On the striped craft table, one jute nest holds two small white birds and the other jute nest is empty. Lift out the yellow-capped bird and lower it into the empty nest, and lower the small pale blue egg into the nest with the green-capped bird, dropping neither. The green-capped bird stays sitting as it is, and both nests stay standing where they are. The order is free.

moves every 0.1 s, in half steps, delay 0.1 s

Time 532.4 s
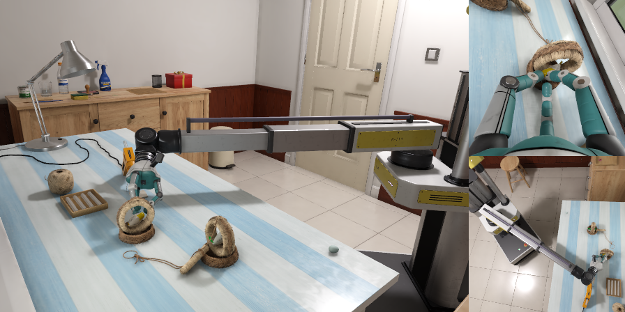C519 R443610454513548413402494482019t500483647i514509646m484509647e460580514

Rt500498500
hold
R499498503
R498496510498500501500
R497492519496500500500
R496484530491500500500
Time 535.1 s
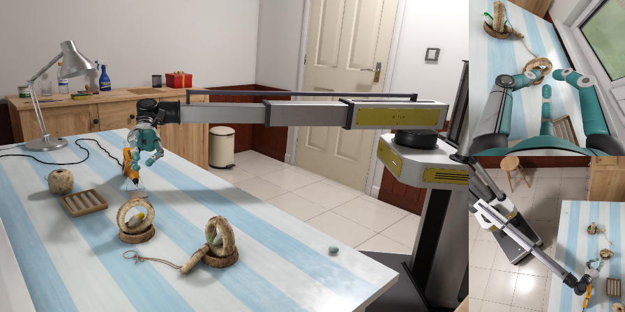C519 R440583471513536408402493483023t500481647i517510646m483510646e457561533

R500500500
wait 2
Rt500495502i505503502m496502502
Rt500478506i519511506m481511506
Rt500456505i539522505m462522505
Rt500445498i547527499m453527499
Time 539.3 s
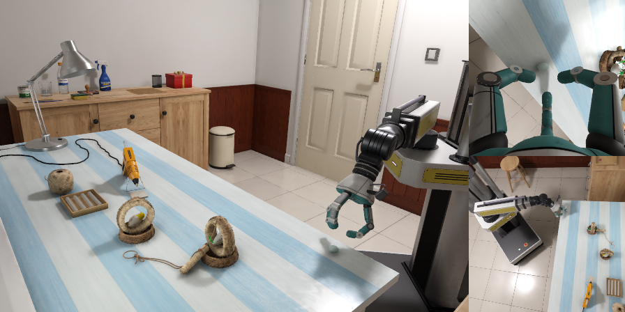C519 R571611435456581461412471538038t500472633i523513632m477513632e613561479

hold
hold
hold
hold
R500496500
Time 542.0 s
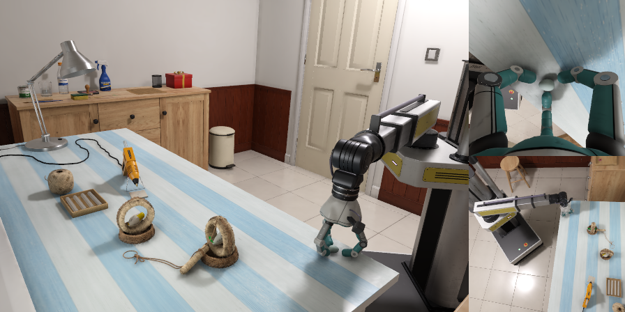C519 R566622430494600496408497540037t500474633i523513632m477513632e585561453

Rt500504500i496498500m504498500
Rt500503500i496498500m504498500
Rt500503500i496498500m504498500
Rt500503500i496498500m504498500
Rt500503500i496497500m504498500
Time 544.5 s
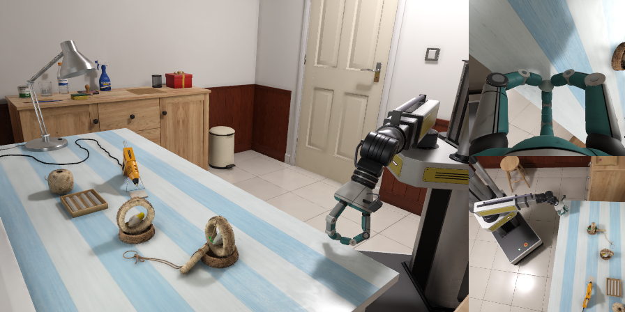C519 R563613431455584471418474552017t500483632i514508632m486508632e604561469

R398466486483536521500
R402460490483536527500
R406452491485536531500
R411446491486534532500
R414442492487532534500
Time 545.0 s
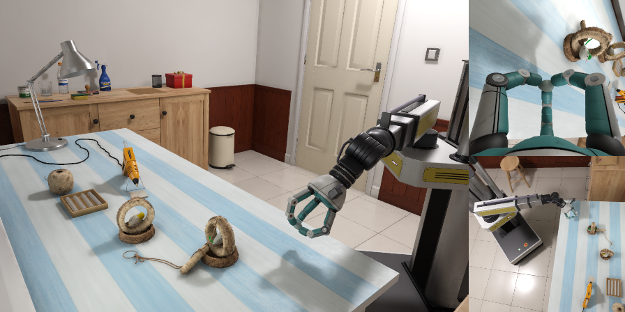C519 R536602427429567478446469578017t500483632i514508632m486508632e594561461

R423442494488530533500
R437446495491526530500
R455460496494518522500
R471472499497512514500
R487486501500506509500
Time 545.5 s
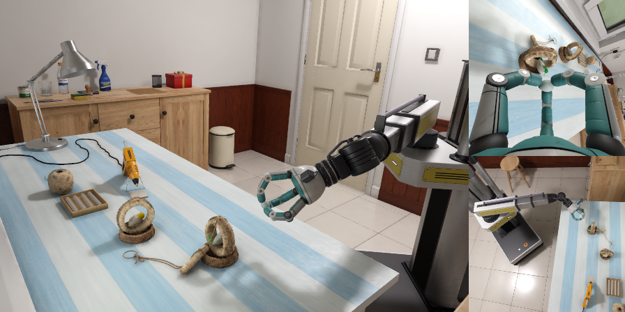C519 R519589426412546490473467590017t500483632i514508632m486508632e588561452

hold
R500498500
hold
R500502500
R500510500
R500524500e500524500
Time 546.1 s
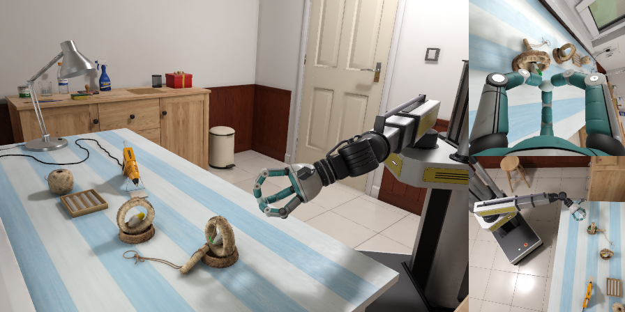C519 R518588426410544492475466591017t500483632i514508632m486508632e588562452

R500540500e500536500
R500554500e497546499
R500562500e496546500
R500558500e497546499
R500552500e500546500
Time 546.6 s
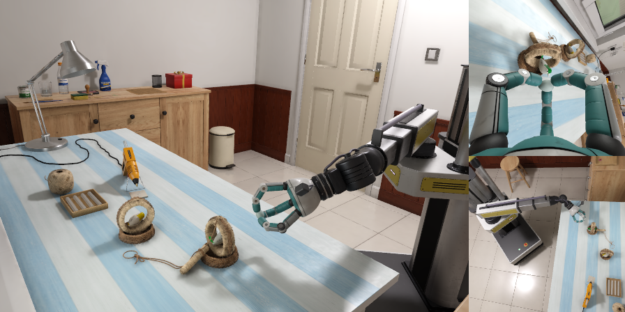C519 R518600426411546492474466591017t500483632i514508632m486508632e587573452

R500548500e500546500
R500540500e503546501
R500524500e503530501
hold
hold
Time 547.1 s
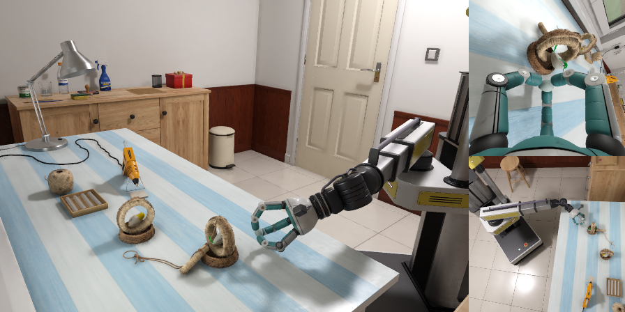C519 R518609426410544492475466591017t500483632i514508632m486508632e588582452

hold
hold
hold
R491502500501500497500
R480506498500500496500
R466510493499502494500
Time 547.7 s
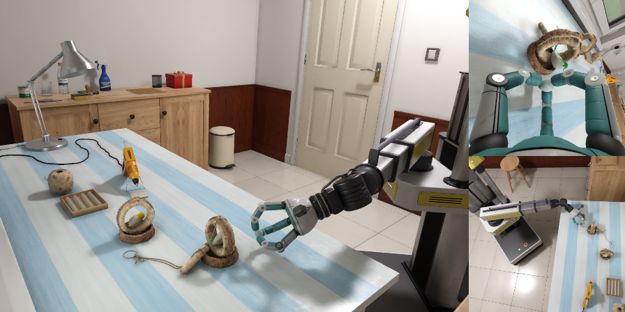C519 R516609426411544492475466590017t500483632i514508632m486508632e585582451

R459512492499504494500
R460512493501502493500
R465510495501500493500
R474506496
R479504496
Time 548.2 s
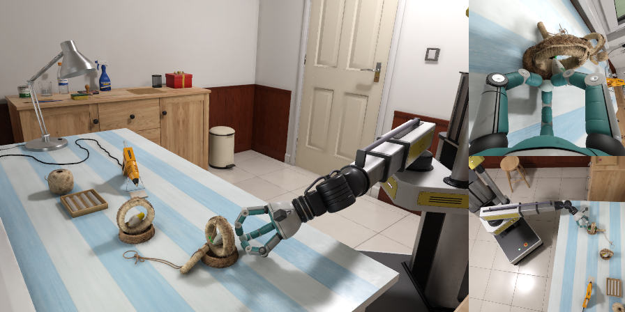C519 R507612424413549493474467591017t500483632i514508632m486508632e576582448

R484504498501500497500
R487504499
R494502501499500498500
hold
hold
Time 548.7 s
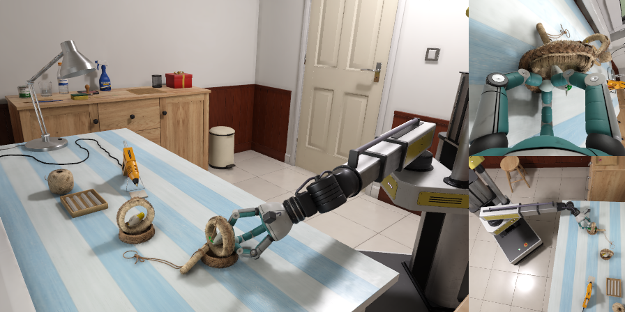C519 R504613424414551493474467591017t500483632i514508632m486508632e573582448

hold
Rt500501499i498499499m502499499
Rt500500499i499500500m501500500
Rt500499500i501500500m499500500
Rt500499500i501501500m499500500
Rt500499500m499501499
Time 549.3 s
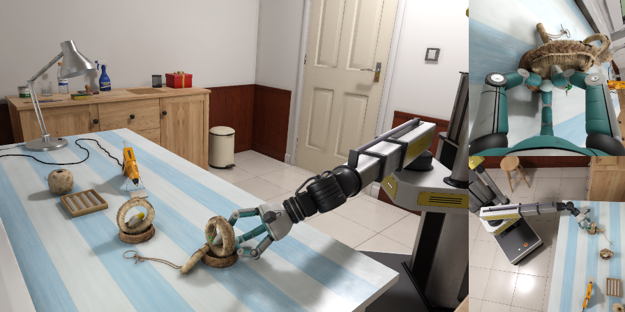C519 R504613424414551493474467591019t500482632i515508632m485508632e573582448

Rt500498500i501501500
Rt500498500i502501500m498501500
hold
R503498501i502501500
R510496502501500502500
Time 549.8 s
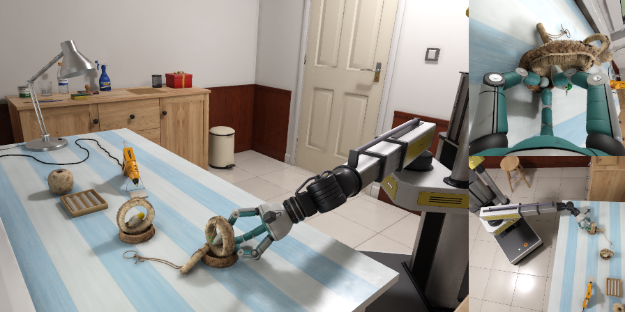C519 R504613424414551493474467591023t500479632i517509632m483509632e573582448

R521492504499500503500i501501500m499501500
R535490505500500504500
R549484507500500509500t500497500i503502500m497502500
R565480509498500512500t500494500i506503500m494504500
R574474509497500514500t500497500i503502500m497502500
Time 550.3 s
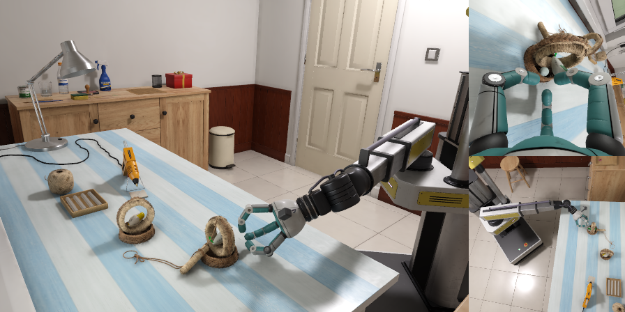C519 R514610425411546493475466591030t500477632i520511632m480511632e584582450

R573470512499502518500t500496500i504503500m496503500
R561472510500502515500t500494500i505503500m494503500
R544480505500500511500t500493500i506503500
R523486503501500506500
R509492500499500503500
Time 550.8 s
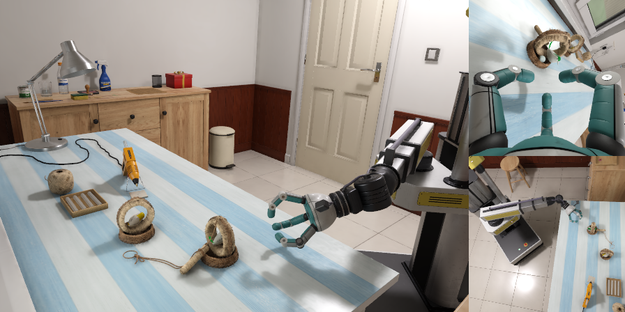C519 R528604427407535493480464591046t500469632i527515633m473515632e599582453

Ri501501500
R500500500
hold
hold
hold
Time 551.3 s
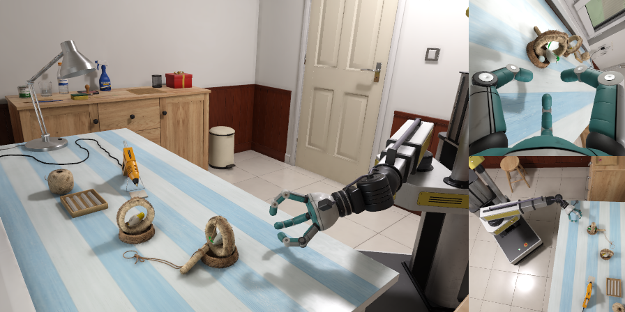C519 R528603427406535493480465591047t500468632i528516633m473516632e600582453

hold
hold
hold
hold
hold
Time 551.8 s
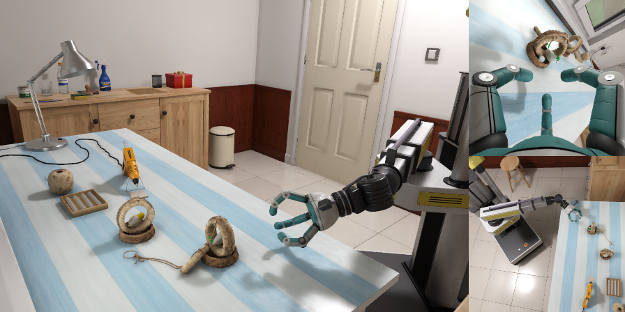C519 R528603427406535493480465591047t500468632i528516633m473516632e600582453

done
